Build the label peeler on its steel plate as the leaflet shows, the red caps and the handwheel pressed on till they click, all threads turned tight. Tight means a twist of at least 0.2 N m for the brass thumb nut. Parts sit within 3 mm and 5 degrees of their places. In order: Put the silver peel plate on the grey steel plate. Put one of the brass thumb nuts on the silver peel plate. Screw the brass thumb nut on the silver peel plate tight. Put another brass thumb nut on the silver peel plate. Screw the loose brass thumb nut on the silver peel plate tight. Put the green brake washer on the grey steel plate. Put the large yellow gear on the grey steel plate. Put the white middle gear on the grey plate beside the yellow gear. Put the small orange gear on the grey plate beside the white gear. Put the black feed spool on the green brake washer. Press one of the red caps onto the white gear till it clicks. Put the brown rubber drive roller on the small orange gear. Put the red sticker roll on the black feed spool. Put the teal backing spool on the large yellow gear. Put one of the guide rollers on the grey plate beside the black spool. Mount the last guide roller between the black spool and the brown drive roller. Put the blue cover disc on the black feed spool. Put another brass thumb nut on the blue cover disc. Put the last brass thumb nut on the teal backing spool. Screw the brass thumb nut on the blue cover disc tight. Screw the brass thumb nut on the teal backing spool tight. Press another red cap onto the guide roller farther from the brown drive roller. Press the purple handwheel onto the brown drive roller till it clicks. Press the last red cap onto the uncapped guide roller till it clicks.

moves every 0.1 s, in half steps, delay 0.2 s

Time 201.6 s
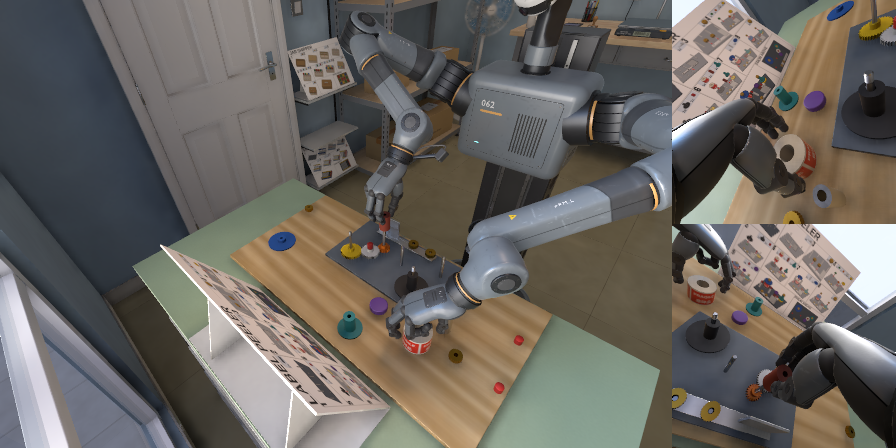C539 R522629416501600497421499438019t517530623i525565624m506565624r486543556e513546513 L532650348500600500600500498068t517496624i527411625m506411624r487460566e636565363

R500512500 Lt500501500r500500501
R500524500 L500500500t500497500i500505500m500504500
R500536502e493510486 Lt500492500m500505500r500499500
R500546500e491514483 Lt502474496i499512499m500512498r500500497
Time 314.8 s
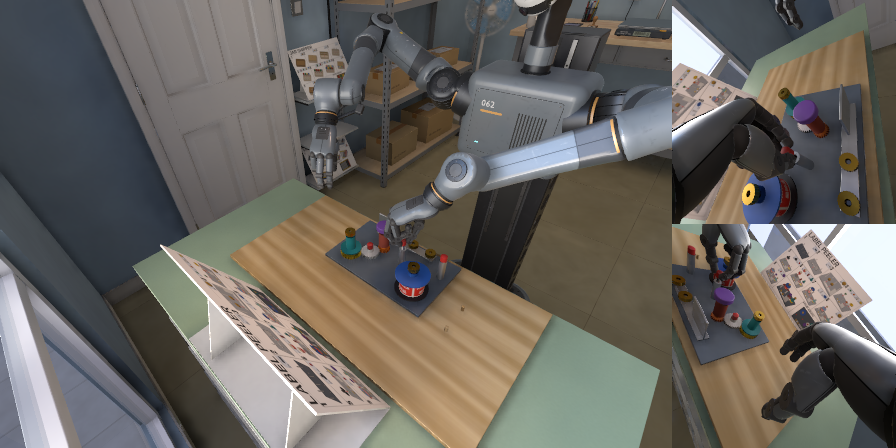C539 R488622456500600500477500403074t517502624i528592625m506592625r487540566e531554558 L532636401500600500599500489006t517465623i525441624m506442624r486457556e633550369

L502502498504500508500e512508493
L502502498504502508500t501486495
L502500498502502506500
L500500500502500504500t501487495m500507496
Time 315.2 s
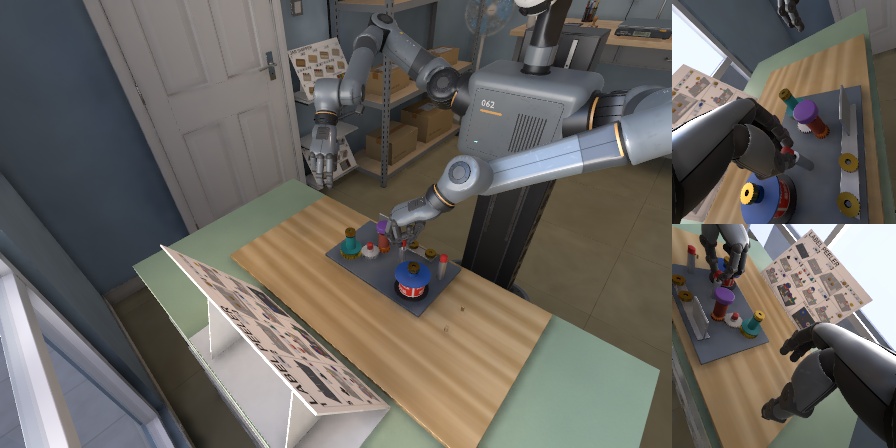C539 R488622456500600500477500403074t517502624i528592625m506592625r487540566e531554558 L532636401497600502599503489006t517464623i525441624m506442624r486457556e634552368

L500502500m500507497
L500508500t501487496i499507498
L500512500t501486495i499508497
L500516500t501485495m500508496
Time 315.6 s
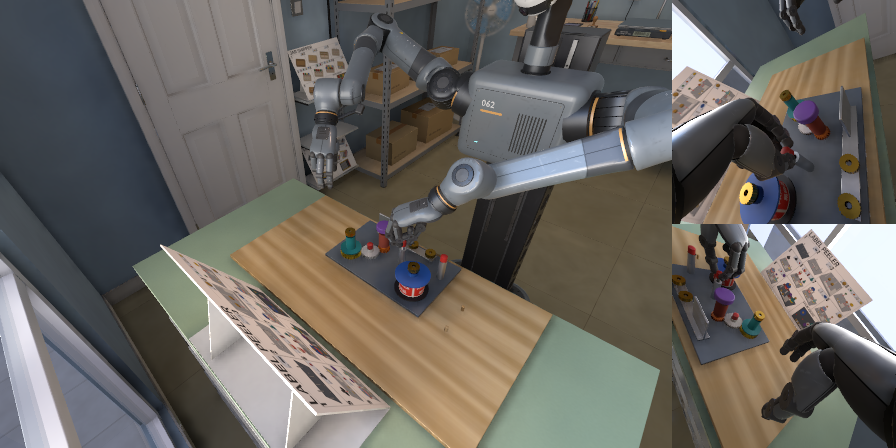C539 R488622456500600500477500403074t517502624i528592625m506592625r487540566e531554558 L532637400495600503599506489006t517465623i525441624m506442624r486457556e636553367

L500520500
L500520500
L502520500t501483494i499508497
L500520500t502480492i499510496m500509496
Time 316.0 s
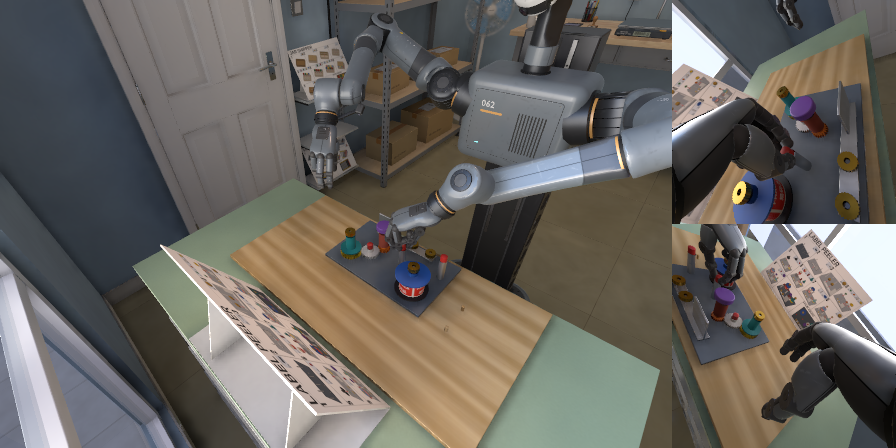C539 R488622456500600500477500403074t517502624i528592625m506592625r487540566e531554558 L532640400494600503599506489006t517465623i525441624m506443624r486457556e635556366

Lt502477490i499512495m500511495
L502510498t503474489
L502502498t504473488i499513495m500512494
L500496498t504472488i499514495m500514494
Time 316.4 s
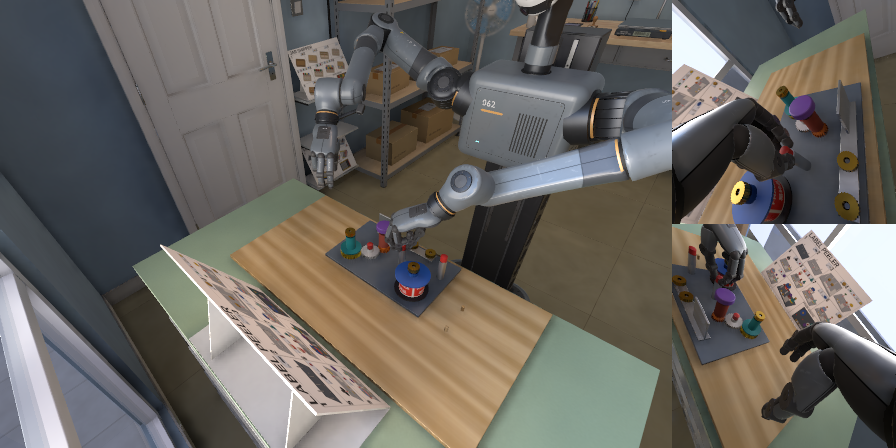C539 R488621456500600500477500403074t517502624i528592625m506592625r487540566e531554558 L532640400494600503599506489005t516464623i525442623m506443623r486457556e635557366

L500492500t504473488
L500492500t504474489m500513494
Lt503476490i499513495m500512494
Lt503478491i499512495m500511494
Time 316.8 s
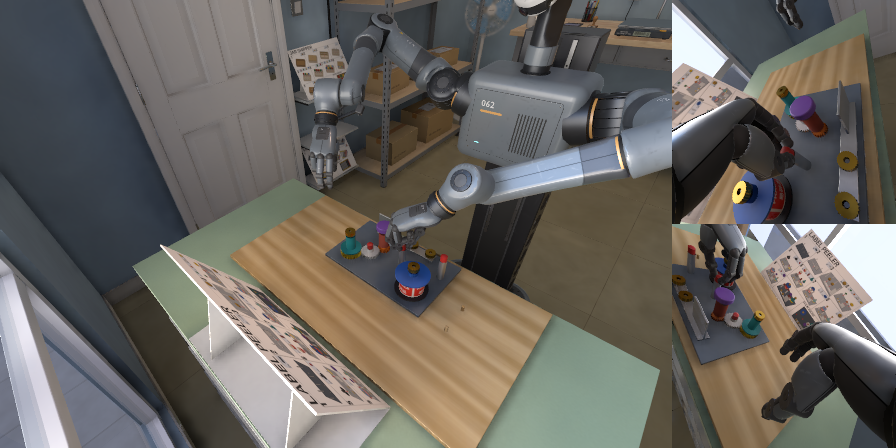C539 R488622456500600500477500403074t517502624i528592625m506592625r487540566e532554558 L532640400495600503599505489005t516464623i525441624m506443624r486457556e635556366

Lt503480492i499511496m500510495
Lt502485495i499508497m500507496
Lt500495499i500503499m500502499
L500494500500502500500t499500500i500499500m500499500
Lt500501500i500499500m500499500
L502496500t500501499i500498500m500498500
Lt500501499i500498500m500498500
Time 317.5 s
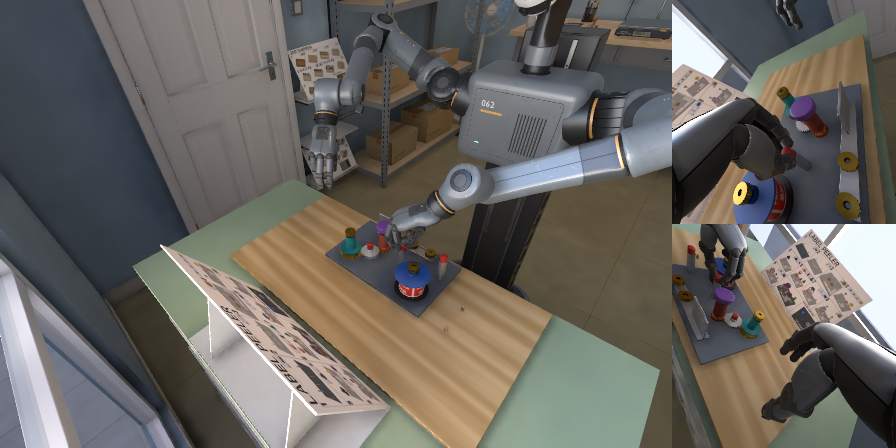C539 R488622456500600500477500403074t517502624i528592625m506592625r487540566e532554558 L532639400495600503599506488009t516467624i525440624m506442624r486457556e635556366

L502500500500500500500t500504500i501495500m500494500r500501502
L502486500r500501505
L504470498500498500500i500497500r500503506
L517466483500492500500t500507500i501494500m500493500r500502506
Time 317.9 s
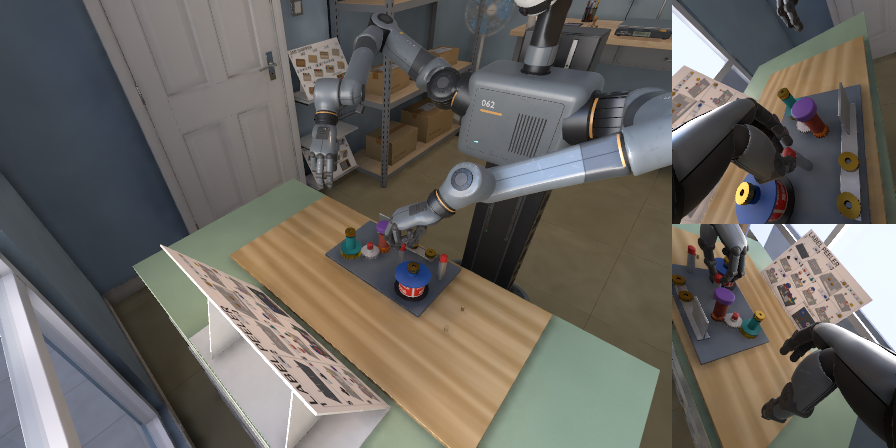C539 R488622456500600500477500403074t517502624i528592625m506592625r487540566e531554558 L532638400495600503599506488015t516469623i525437624m506438624r487458557e635555366

L534472466500488498500t500512500i501489500m500488500r500501505e544476501
L553476445500484496500t500516500i502484500m500484500r500500504e562474502
L566478430498480496500t500518500i502482500m500482500e578482501
L572480426498478496500t500518500i502483500m500483500r500500502e584488503
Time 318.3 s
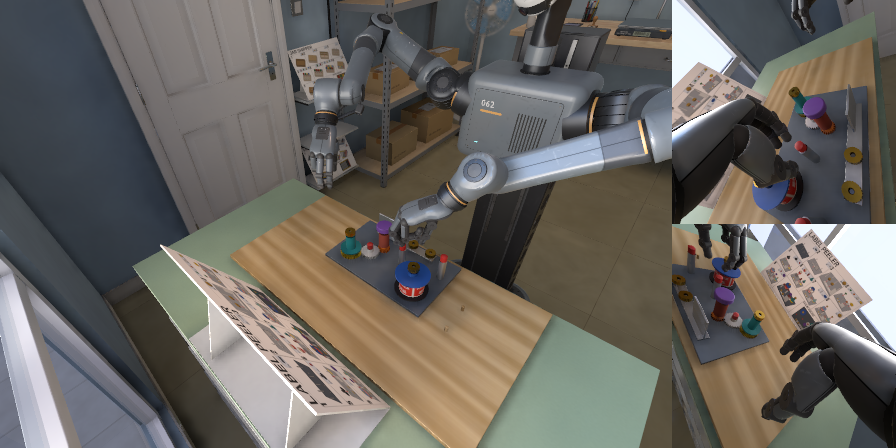C539 R488622456500600500477500403074t517502624i528592625m506592625r487540566e531554558 L537632395495600503600505494034t516478623i526428625m506428624r487460564e641551367

L574480425500478496500i501489500
L574480425500478496500
L572482426500478496500
L570482428500478494500
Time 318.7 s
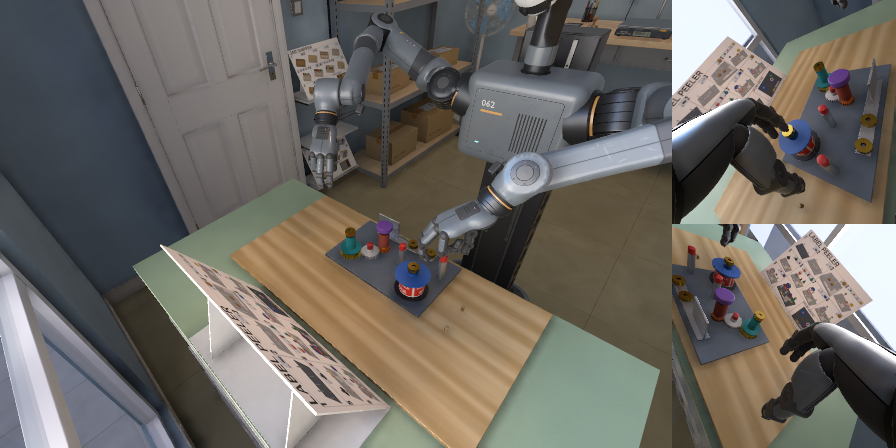C539 R488622456500600500477500403074t517502624i528592625m506592625r487540566e531554558 L553627379497600502599503511072t516497624i528409625m506409625r487460567e659548368

L566482432500480494500
L549486447498484496500
L530492466498490498500
L513496483500496498500
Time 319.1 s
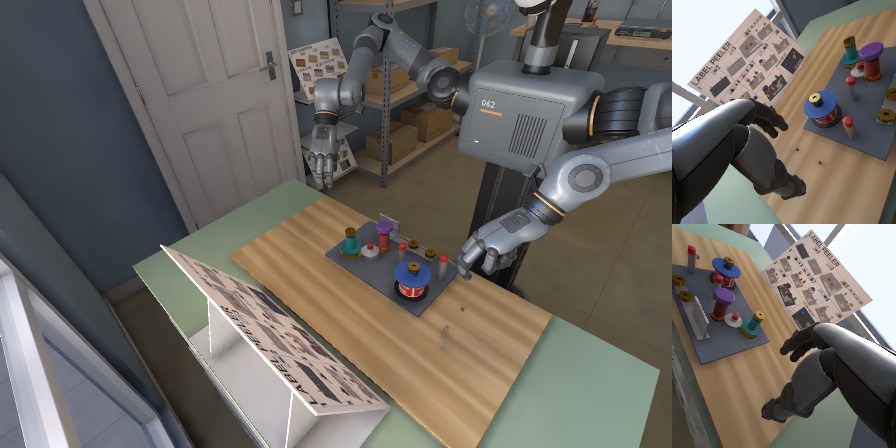C539 R488622456500600500477500403074t517502624i528592625m506592625r487540566e531554558 L567623364499600501596501526074t516499623i528408625m506408624r487460567e677550371

L504498496500498498500
R500500500 L500500500e496492502
hold
hold
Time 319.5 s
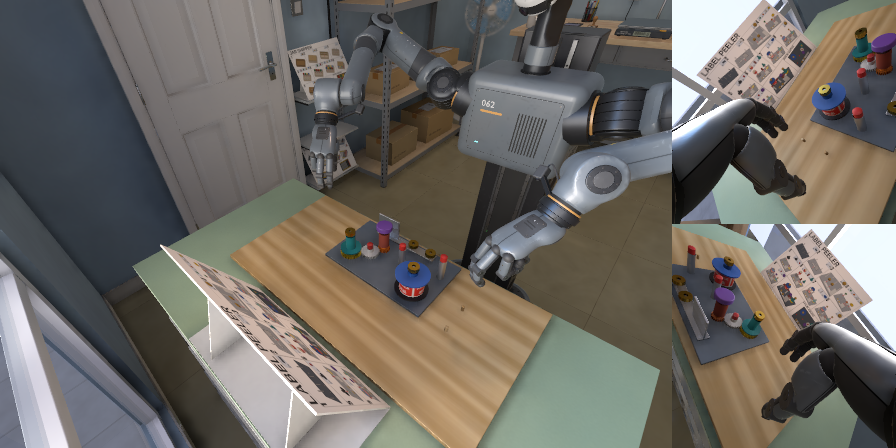C539 R488622456500600500477500403074t517502624i528592625m506592625r487540566e531554558 L570623361500600501596500529074t516499623i528408625m506408624r487460567e681552372

hold
hold
hold
hold
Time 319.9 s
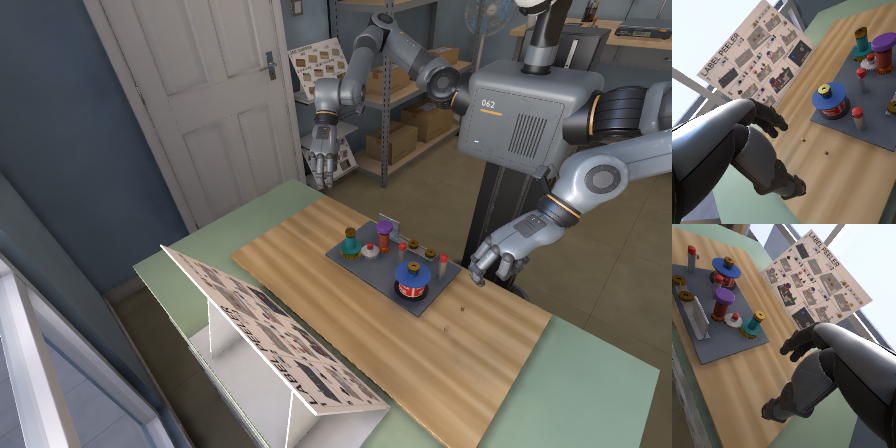C539 R488622456500600500477500403074t517502624i528592625m506592625r487540566e531554558 L570623361500600501596500529074t516499623i528408625m506408624r487460567e680551372

hold
hold
hold
hold
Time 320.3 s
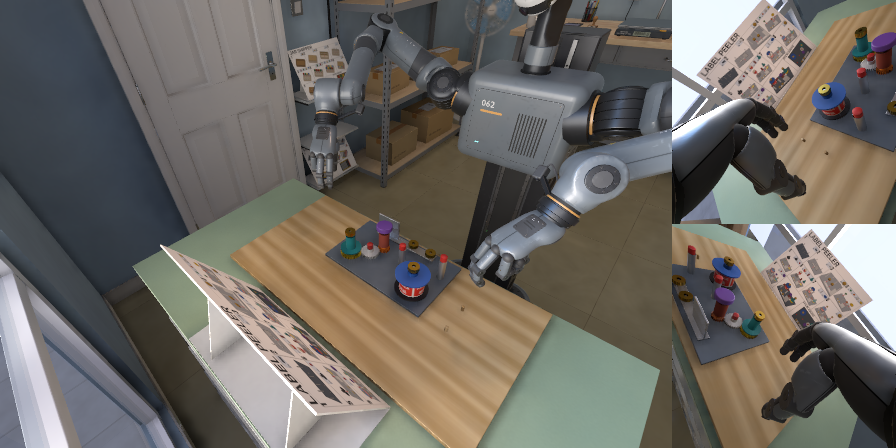C539 R488622456500600500477500403074t517502624i528592625m506592625r487540566e531554558 L570623361500600501596500529074t516499623i528408625m506408624r487460567e680551372

done
